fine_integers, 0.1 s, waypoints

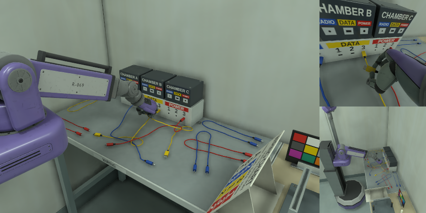R 623 117 819, 14 41 -90, 85 -52 -11, 0, tips 17 34 104, 19 60 104, 7 33 70, -8 29 65, -17 31 57. Base. Camera -95 -701 1423, 62 63 -46, 70 -71 -2
62347,11710,81948,-24558,-13430,-4663,0,1744,3449,10422,1860,6001,10416,704,3258,7016,-754,2898,6461,-1664,3061,5697,0,0,0

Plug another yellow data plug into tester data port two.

63229,14113,81571,-26407,-10395,-5321,0,1854,4294,9956,2076,5094,9930,701,3258,7003,-780,2900,6294,-1621,3043,5849,-7,48,1
